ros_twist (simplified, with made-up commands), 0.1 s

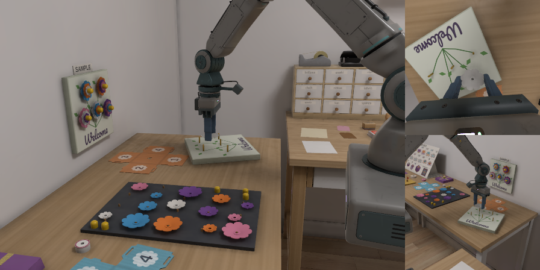R 569 -145 874, 1 0 -100, -16 99 0, 52. Base. Camera 199 814 1175, 37 -89 -28, -93 -38 -2

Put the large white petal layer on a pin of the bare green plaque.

twist: {linear: {x: -0.042, y: -0.132, z: -0.030}, angular: {x: 0.00, y: 0.00, z: 0.00}}
gripper: {position: 0.052}
cmd_vel: {linear: {x: 0.000, y: 0.000}, angular: {z: 0.00}}
